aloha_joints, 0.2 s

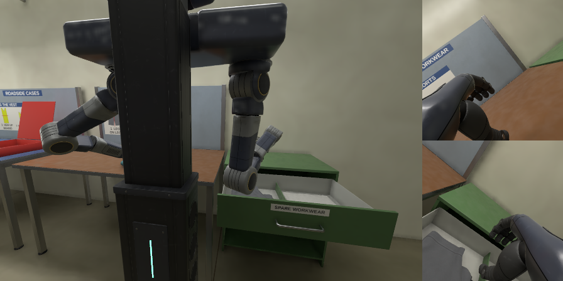R joints 40 -1 -8 111 31 -61 -35, 472 -322 945, 34 0 -94, 94 1 34, 52, tips 15 14 124, 21 80 125, 4 80 125, -12 81 122, -28 83 110. L joints 104 51 -124 88 20 21 23, 488 307 907, 67 -20 -71, -68 21 -71, 73, tips 15 -3 124, 21 -90 125, 4 -90 125, -12 -91 122, -27 -92 108. Torso joints 660. Base. Camera -449 -173 1199, 97 15 -18, 16 -99 1
[1.810, 0.890, -2.169, 1.537, 0.351, 0.368, 0.399, 0.76, 0.015, -0.003, 0.124, 0.021, -0.090, 0.125, 0.004, -0.090, 0.125, -0.012, -0.091, 0.122, -0.027, -0.092, 0.108, 0.697, -0.019, -0.148, 1.933, 0.535, -1.064, -0.615, 0.54, 0.015, 0.014, 0.124, 0.021, 0.080, 0.125, 0.004, 0.080, 0.125, -0.012, 0.081, 0.122, -0.028, 0.083, 0.110, 0.660, 0.000, 0.000, 0.000]

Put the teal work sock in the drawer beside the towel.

[1.811, 0.889, -2.170, 1.538, 0.351, 0.367, 0.398, 0.76, 0.015, -0.003, 0.124, 0.021, -0.090, 0.125, 0.004, -0.090, 0.125, -0.012, -0.091, 0.122, -0.027, -0.092, 0.109, 0.698, -0.018, -0.147, 1.933, 0.537, -1.065, -0.617, 0.54, 0.015, 0.013, 0.124, 0.021, 0.081, 0.125, 0.004, 0.080, 0.125, -0.012, 0.081, 0.122, -0.028, 0.083, 0.110, 0.660, -0.005, 0.052, 0.000]
